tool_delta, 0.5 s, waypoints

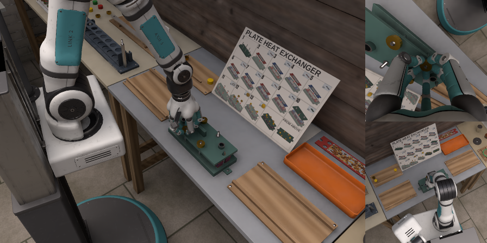R 27 801 759, 12 99 1, -38 4 92, 21, tips 0 -19 145, 17 -6 146, 12 14 146, -11 15 146, -19 -4 146. Base. Camera 886, 1 71 70, 100 -2 0

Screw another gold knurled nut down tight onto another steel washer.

R499501500499499620486t500513493i480507488m486484488r511484488l520504487 B500500500
